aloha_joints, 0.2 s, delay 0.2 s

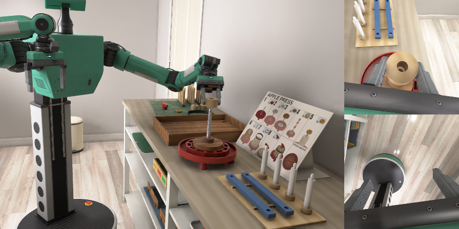R joints 119 67 -101 120 -72 98 -127, 463 -328 321, 0 0 -100, 0 -100 0, 110. L joints 65 36 -45 79 -104 67 -17, 797 204 255, 51 -54 -67, -73 -69 0, 50. Torso joints 689. Base. Camera 1496 -883 530, -62 74 -26, 76 65 5
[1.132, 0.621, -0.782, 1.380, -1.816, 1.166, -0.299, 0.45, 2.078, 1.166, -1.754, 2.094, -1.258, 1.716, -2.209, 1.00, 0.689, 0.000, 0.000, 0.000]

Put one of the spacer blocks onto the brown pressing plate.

[1.110, 0.622, -0.783, 1.386, -1.821, 1.141, -0.306, 0.37, 2.078, 1.166, -1.754, 2.094, -1.258, 1.716, -2.209, 1.00, 0.689, 0.000, 0.000, 0.000]
